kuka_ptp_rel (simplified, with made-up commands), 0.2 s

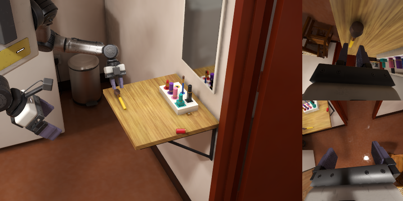R joints 58 55 -36 118 -93 79 2, 505 -226 1319, 38 56 -74, 80 -59 -4, 94. L joints -41 24 39 106 71 -72 -71, 190 510 904, 41 -33 -85, 62 79 0, 26. Torso joints 518. Base. Camera 1188 -824 2016, -42 69 -58, 85 52 1

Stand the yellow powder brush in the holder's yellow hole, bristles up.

R: PTP_REL {A1 0.02, A2 0.02, A3 0.01, A4 -0.04, A5 0.03, A6 0.03, A7 -0.06}
L: PTP_REL {A1 0.89, A2 -0.18, A3 -1.33, A4 -0.74, A5 -1.11, A6 0.67, A7 0.11}
